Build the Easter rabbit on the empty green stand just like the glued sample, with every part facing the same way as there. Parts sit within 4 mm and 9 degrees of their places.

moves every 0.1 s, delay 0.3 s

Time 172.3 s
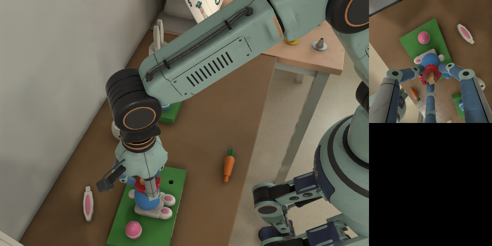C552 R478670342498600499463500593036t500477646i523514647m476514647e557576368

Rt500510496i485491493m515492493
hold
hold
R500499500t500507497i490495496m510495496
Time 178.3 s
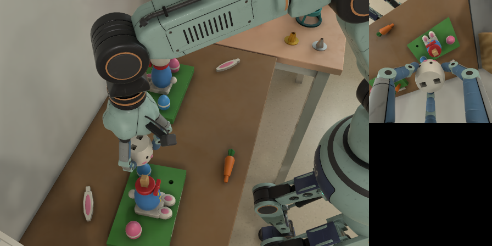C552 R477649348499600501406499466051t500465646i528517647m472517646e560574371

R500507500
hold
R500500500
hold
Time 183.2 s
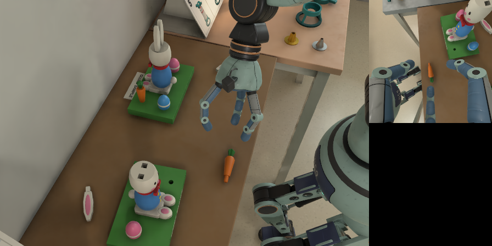C552 R523660371486586451443533575074t500455647i539523647m461523647e601558378

R501534502490522485500
R501531501491520486500
R501527500492518487500
R501521500494512490500
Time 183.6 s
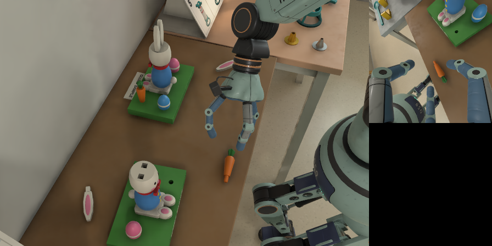C552 R526674372485580442482555581074t500455647i539523647m461523647e589560382

R500514500497507494500
R500507500
hold
R500500500500500500500
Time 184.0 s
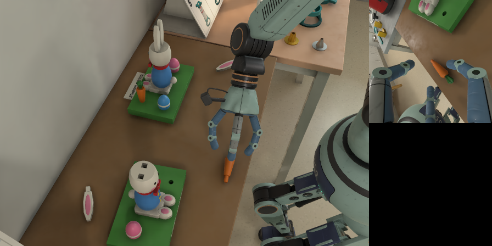C552 R526685372485575436513566574074t500455647i539523647m461523647e576565389

R500500500
R500501500t500506500i495497500m505497500
R500507500t500512500i490494500m511494500
R500514501t500512500i490494500m511494500
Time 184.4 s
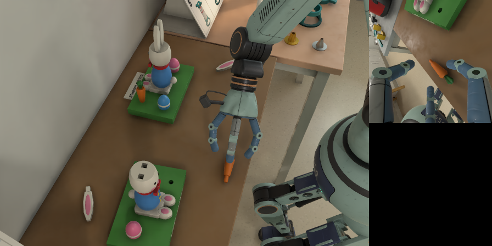C552 R526687372485575436517566573074t500455647i539523647m461523647e574565389

R500519501t500513500i489494500m511494500
R500520501t500513500i489493500m511493500
R500515500500499500500t500513500i489493500m511493500
R500509500i489493500m511493500
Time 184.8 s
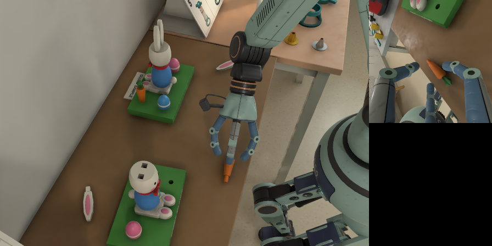C552 R526691373485575436517566573052t500467647i530518647m470517647e571567391

R500504500t500506499i494497499m506497499
Rt500502499
Rt500503498i495498497m506498497
Rt500506497i491495495m510495495
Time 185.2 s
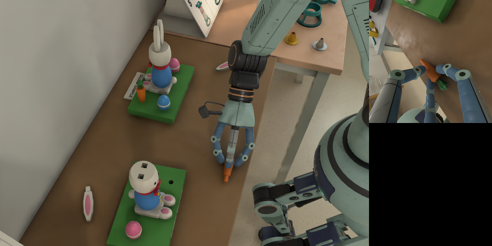C552 R526697373485575436516566573024t500481647i518510647m482510648e565570394

Rt500507497i488494494m512494494
hold
R500499500
R500493500501500502500
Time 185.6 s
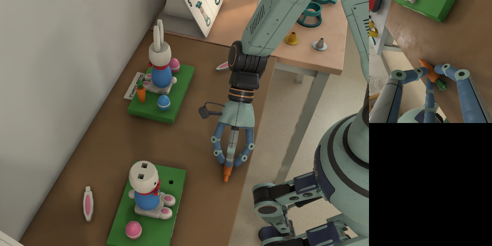C552 R526697373485575436516566573018t500486644i517507646m484507646e565571394

R500487499503499505500m512497495
R499482498508496510500
R496480497513492516500
R492482495516489519500i488497495
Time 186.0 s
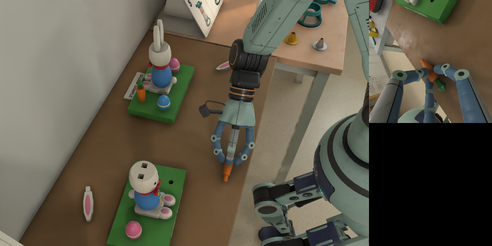C552 R526695373484576437515565574016t500488644i517507646m484507646e567570393

R488485493518487519500
R485488491518485518500
R483489490518484517500
R483490491518484516500
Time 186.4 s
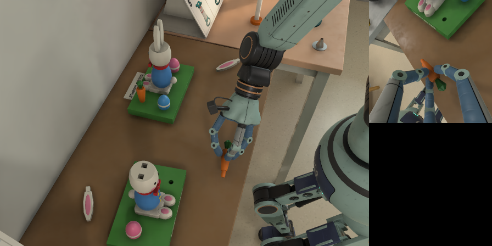C552 R523688371472582449491550586016t500488644i517507646m484507646e580563385

R482490491519483516500i488498495
R482491490519483515500
R482492490519483514500
R482493491520483513500m513498494
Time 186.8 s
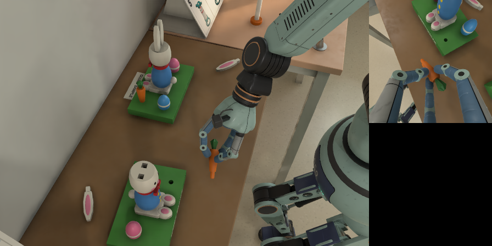C552 R516683368461585465460519590016t500488644i517507646m484507646e590560381

R483493491522484512500
R484494491524485511500
R483494490525485511500t500501500m512498495
R480493489526485511500
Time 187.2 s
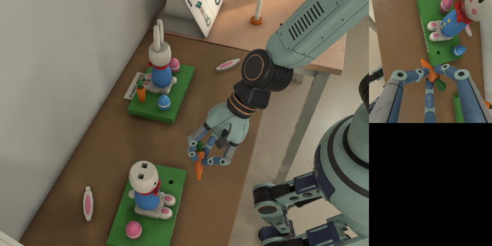C552 R507680364451585480438483576016t500488644i517507646m484507646e593559380

R479494488527484510500
R479498488527485508500t500502499
R482504490524487505500
R489508494516492502500
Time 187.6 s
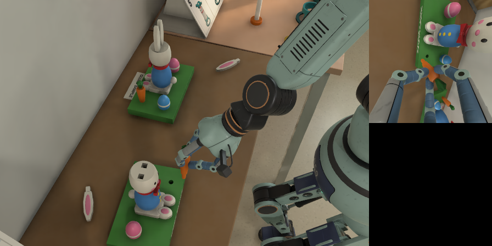C552 R499677360440580499429447547016t500488644i517507646m484507646e590560379

R496510498509496500500
Rm513499495
R500502500501500500500
Ri488498495
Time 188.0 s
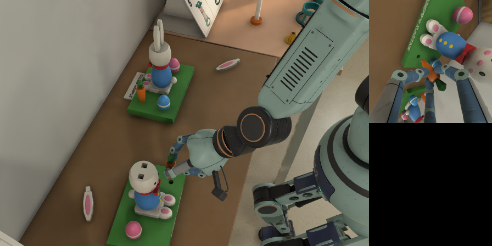C552 R493679357435575513427434517016t500488644i517507646m484507646e581563374

hold
R500500500500500499500t500501500
R500502499499502496500
R499504498498503494500
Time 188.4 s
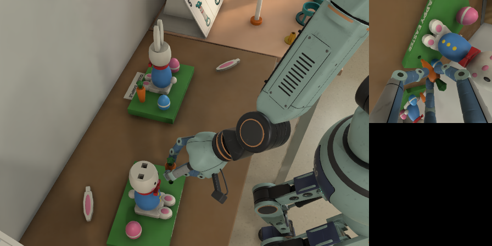C552 R493680357435575514427433515016t500488644i517507646m484508646e579564373

R499505498499502495500
R500505499
R500504500
R500504500i487499495
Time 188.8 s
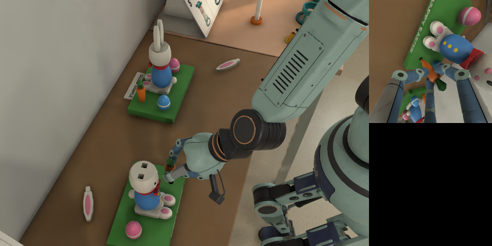C552 R493682356440578514424438518016t500488644i517507646m484508646e578564373

R500505500
R500505500
R500505500
R500505500
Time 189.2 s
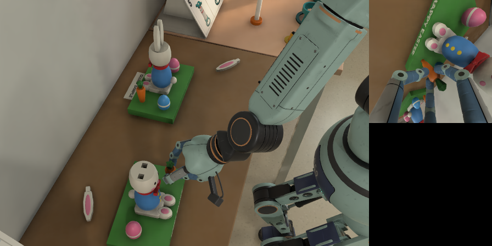C552 R493684356441579515423439518016t500488644i517508646m484508646e576565372

R500505500
R500504500
hold
hold
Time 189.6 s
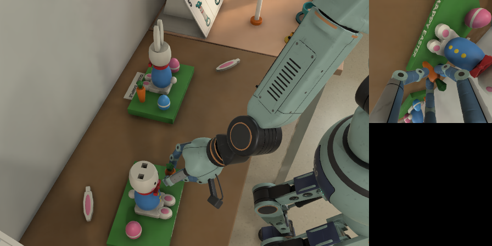C552 R493686356441579515423439518016t500488644i517508646m484508646e575565372

R500500500
hold
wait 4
R501499500i493499497m507499497
Ri499500500m501500500
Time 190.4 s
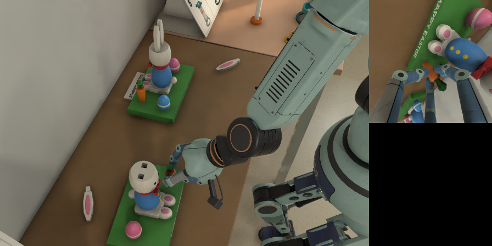C552 R493686356441579515423439518016t500488644i517508646m484508646e574566371

R501499500t500498500i502501500m498501500
R501498500t500496500i503502500m497502500
R503494499499500501500t500488501i507505500m493505500
R508488501499499502500t500476502i518512500m482512500
R516480511499495503500t500471502i521513500m479513500
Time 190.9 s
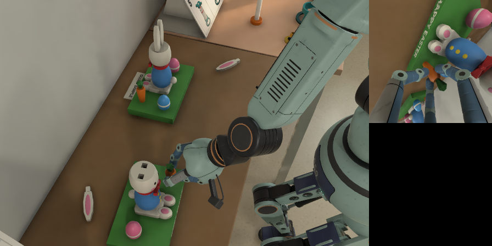C552 R493686356441579515423439518019t500487644i519509646m482509646e574566371

R523476524499493503500i515510500
R524484539498496500500t500489500
R521496549497501496500t500496500m497502500
R518503554495507494500
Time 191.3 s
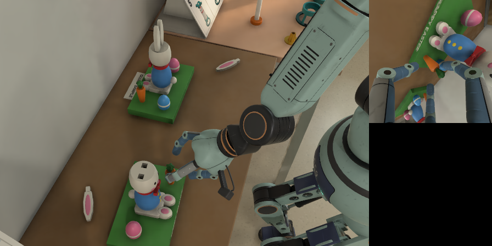C552 R498679359437577511424436516066t500460646i536520646m464520647e582563375

R517505555492511494500
R516507553489514493500
R514509550486516493500
R513509549486516494500
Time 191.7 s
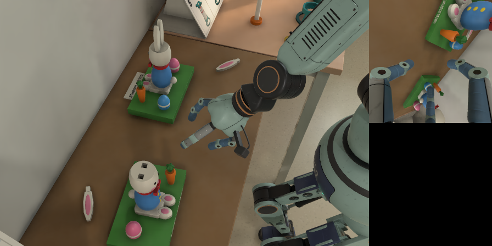C552 R507677380442581507422442523077t500454646i540523646m459523647e597559381

R513509551488514495500
R514509551491511494500
R513509551494508494500
R513509551497503493500
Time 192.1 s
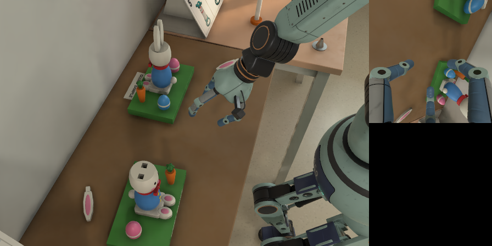C552 R514680402451587502425456550077t500454646i540524646m459523647e597559380

R513508550500497491500
R512508549503488489500
R512509550505481487500
R511508548506477484500
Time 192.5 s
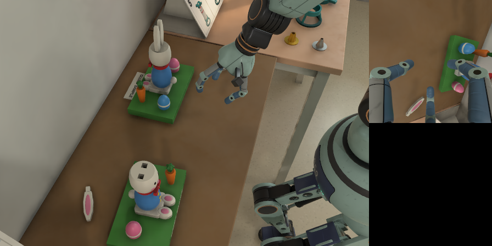C552 R520684424459591498426468559077t500454646i540524646m459523647e588561385

R510507545507476483500
R508507539507478484500
R507506533506482486500
R504504524504488490500
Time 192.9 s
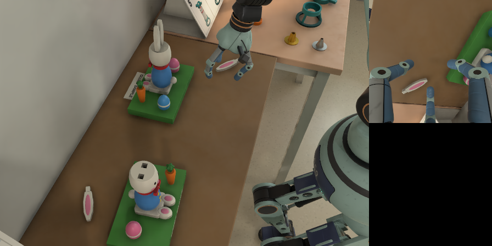C552 R526687445480598495407483533077t500454646i540524646m459523647e578565397

R502502515503493494500
R500501507502497497500
hold
hold
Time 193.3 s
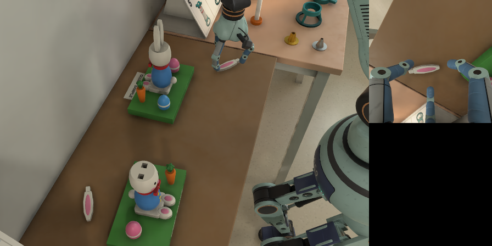C552 R530690458498600498401499510077t500454646i540524646m459523647e571570406

hold
R500507499501500500500t500506500i495497500m505497500
R499514499502499500500t500512500i490494500m511494500
R499518499t500512500i490494500
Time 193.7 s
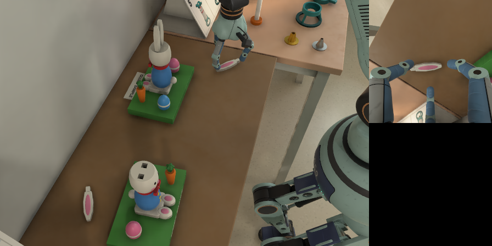C552 R530690459500600499400500509077t500454646i540524646m459523647e571571407

R500518499t500512500i490494500m511494500
R500514500t500512500i490494500m511494500
R500509500t500512500i490494500m511494500
R500504500t500512500i490494500m511494500
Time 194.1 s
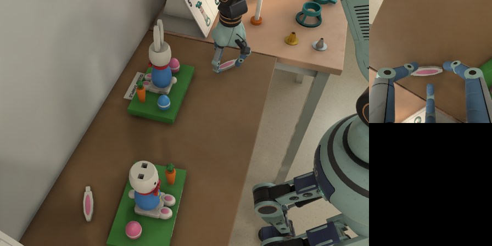C552 R530696459500600501400500508055t500465647i531518647m469518647e569572408

Rt500512500i490494500m511494500
Rt500505500i490494500m510494500
Rt500502499i498500499m504497498
Rt500505496i494499496m509494495
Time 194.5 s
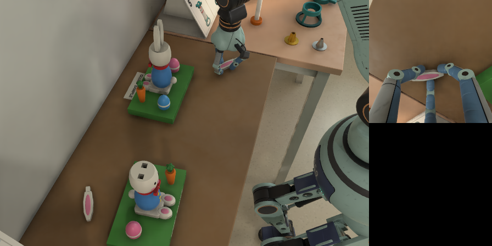C552 R530699459500600501400500508028t500480647i521512647m480512647e567574410

Rt500510494i489497493m514491491
R500501499500500500500t500510495i488497494m515490492
R500494498501500501500i490499496
R499484497502500502500t500506497i492501498
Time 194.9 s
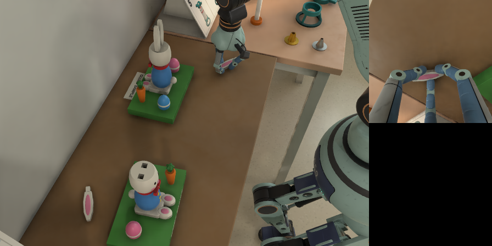C552 R530699459500600502400499508023t500483646i518508646m481512647e567574410

R493470489504497504500i492502498m515489492
R486461479505494506500
R480458470505491507500
R476460465504490508500
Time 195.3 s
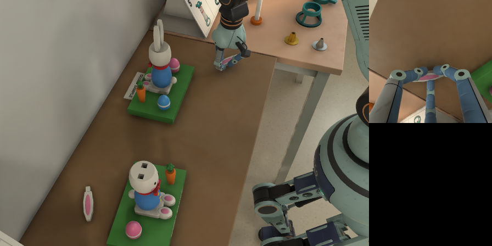C552 R529694458497600504400497508020t500485645i515506644m480512647e569572407

R475464463504494512500i492503498m515489492
R474464462504499516500
R475466462504505521500
R474466460504509526500
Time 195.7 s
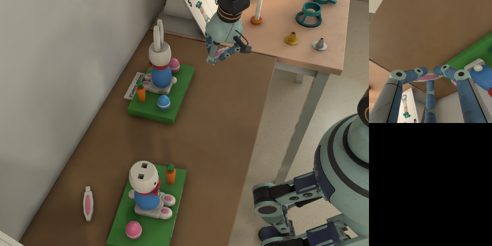C552 R519676444484598511401485494020t500485645i515507644m480511647e579564393

R475467459503508528500t499505498m517489491
R475469460503504528500
R476472459504502529500
R478474458504501529500t499505498i494503498
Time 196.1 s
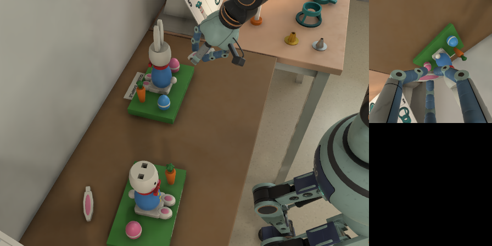C552 R507661428455587520411454500020t500485645i514508644m479511647e596559379

R480475456501499527500
R480477454496498525500
R480481452491499523500
R482484452488500520500t499505498i495504499m518489490
